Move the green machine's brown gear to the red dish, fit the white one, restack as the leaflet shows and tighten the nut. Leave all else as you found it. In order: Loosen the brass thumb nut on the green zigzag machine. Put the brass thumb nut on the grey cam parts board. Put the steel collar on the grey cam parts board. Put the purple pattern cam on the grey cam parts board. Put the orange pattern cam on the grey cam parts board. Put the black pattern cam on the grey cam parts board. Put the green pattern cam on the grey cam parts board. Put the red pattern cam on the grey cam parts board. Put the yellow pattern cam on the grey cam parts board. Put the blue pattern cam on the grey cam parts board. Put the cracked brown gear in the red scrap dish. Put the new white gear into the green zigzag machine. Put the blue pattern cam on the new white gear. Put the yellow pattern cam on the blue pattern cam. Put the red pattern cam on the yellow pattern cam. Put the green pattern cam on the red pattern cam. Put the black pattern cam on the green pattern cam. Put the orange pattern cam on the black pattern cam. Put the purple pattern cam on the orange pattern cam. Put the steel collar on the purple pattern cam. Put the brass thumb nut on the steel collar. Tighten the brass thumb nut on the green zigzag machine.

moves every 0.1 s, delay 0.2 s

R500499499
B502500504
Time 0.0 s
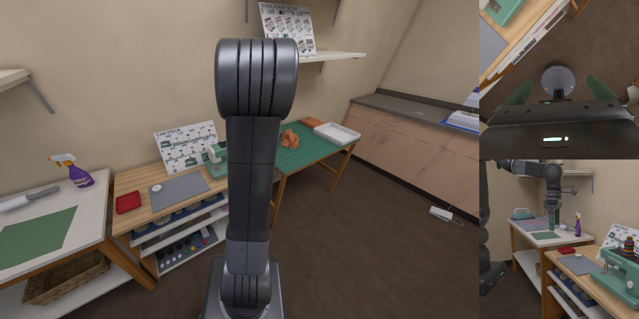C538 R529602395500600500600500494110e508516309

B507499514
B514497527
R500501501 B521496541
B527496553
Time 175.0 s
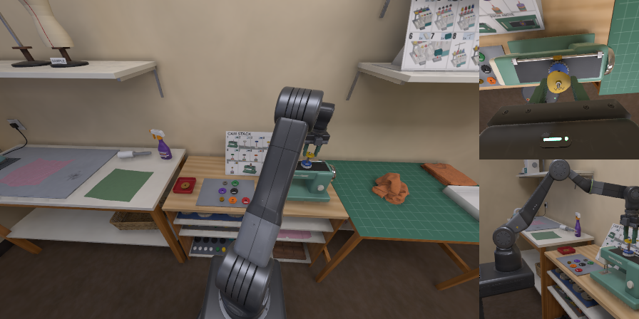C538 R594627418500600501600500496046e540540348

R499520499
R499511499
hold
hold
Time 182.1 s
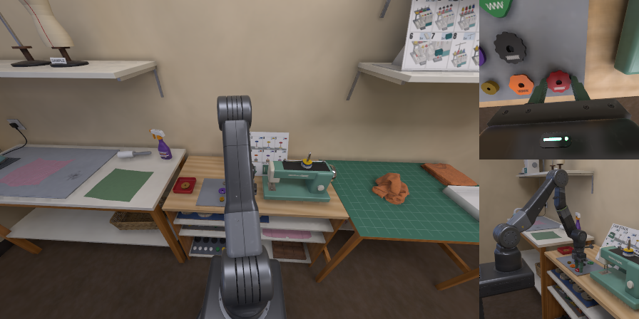C538 R512694395500600500600500495047e499549364

hold
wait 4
R501490499
R501479499
R500464499
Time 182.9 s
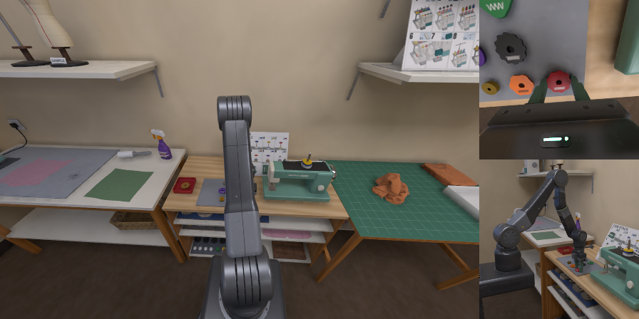C538 R512693395500600500600500495047e499548363

R500453499
R500446499
R500444499
R500444499
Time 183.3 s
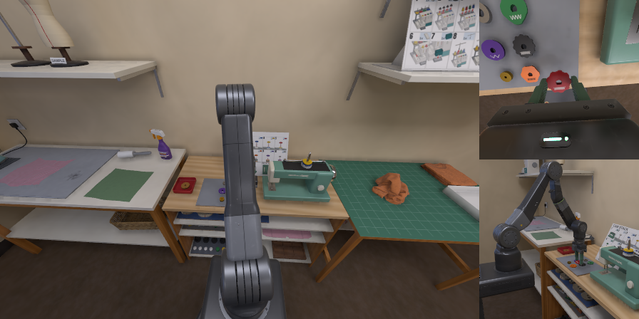C538 R512674395500600500600500495047e501536350

R501444500
R505445501
R510446502
R518449504
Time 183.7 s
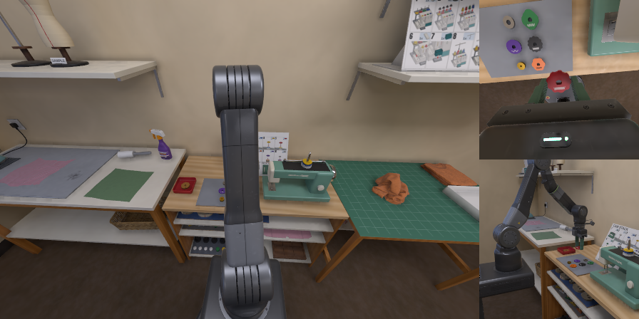C538 R513653396500600500600500495047e502527336

R526453506
R536461509
R543469511
R549479512
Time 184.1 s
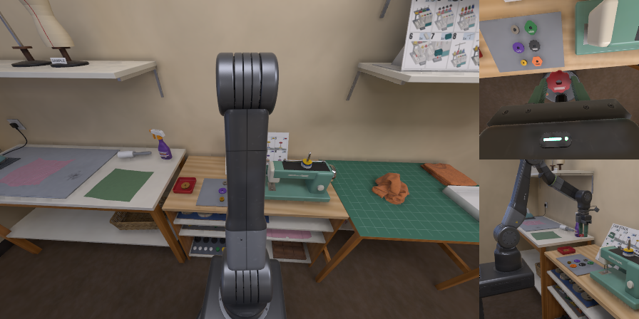C538 R524630399500600500600500495047e508520323

R552485513
R553488513
R553489513
R553490513
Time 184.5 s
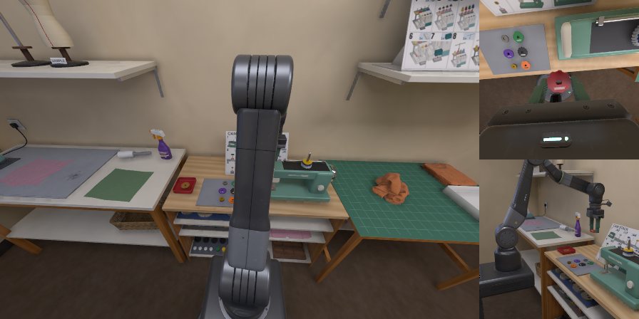C538 R546622404500600500600500495047e515522327

R552490513
R552491513
R553492513
R552493513
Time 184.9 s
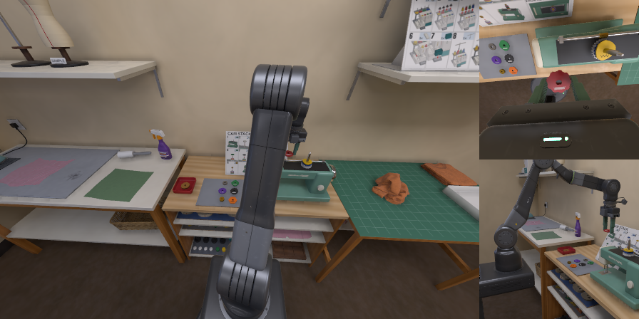C538 R566618410500600500600500495047e522526333

R549494512
R540497509
R529500507
R516505504
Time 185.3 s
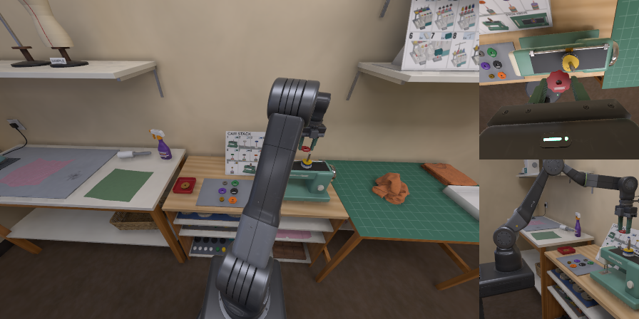C538 R589616416500600500600500495047e536536343

R507509501
R502507500
hold
hold
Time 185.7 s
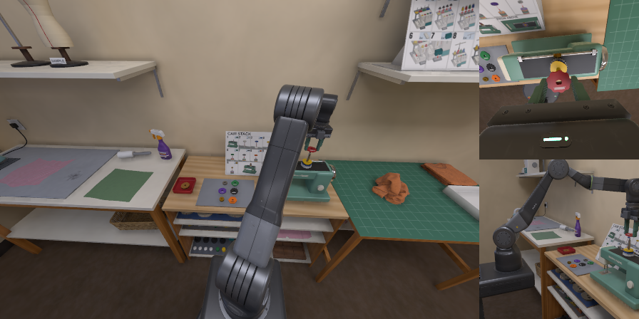C538 R594619417500600500600500495047e539539346

hold
hold
R498499499
R497498499
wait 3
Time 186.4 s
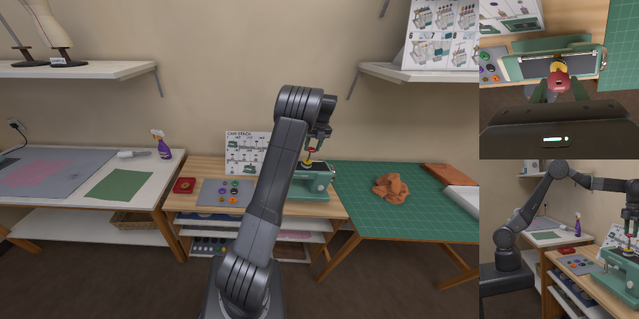C538 R594619418500600500600500495047e539539346

R498506498
R498513498
R498514498
R499511499
R499512499
